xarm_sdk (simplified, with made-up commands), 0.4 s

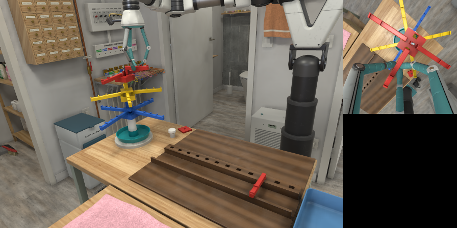R 514 -506 1175, 5 -1 -100, -98 -18 -4, 5, tips 0 -16 198, 5 2 198, -4 2 197. Base. Camera 1140 169 1339, -71 -59 -38, -61 79 -7
arm.set_servo_cartesian([514.1, -505.6, 1175.3, -177.5, -0.9, -79.9])
arm.set_gripper_position(23)
arm.move_thumb(0.0, -16.3, 198.3)
arm.move_index(4.7, 2.2, 197.9)
arm.move_middle(-4.5, 2.1, 197.3)
base.move(0.0, 0.0, 0.0)

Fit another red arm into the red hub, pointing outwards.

arm.set_servo_cartesian([512.1, -506.9, 1170.9, -177.9, -1.8, -80.9])
arm.set_gripper_position(128)
arm.move_thumb(0.0, 13.4, 186.2)
arm.move_index(-8.4, -19.7, 188.4)
arm.move_middle(10.5, -20.8, 186.1)
base.move(0.0, -0.1, 0.0)
